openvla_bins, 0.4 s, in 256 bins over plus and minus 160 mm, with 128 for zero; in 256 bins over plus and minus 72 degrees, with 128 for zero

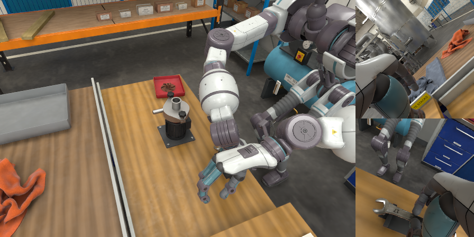R 211 174 960, -22 68 70, 94 -6 34, 2, tips 25 39 134, 28 67 136, 9 56 78. L 97 192 590, -36 85 38, 88 17 45, 43, tips 21 -26 153, 30 -90 155, 6 -90 154. Base. Camera 1528, 2 -73 -68

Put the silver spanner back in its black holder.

126 138 138 130 126 132 0 128 128 128 128 128 128 128 128 128 128 128 128 128 128 128 92 128 128 128 128 128 128 128 128 128 128 128 128
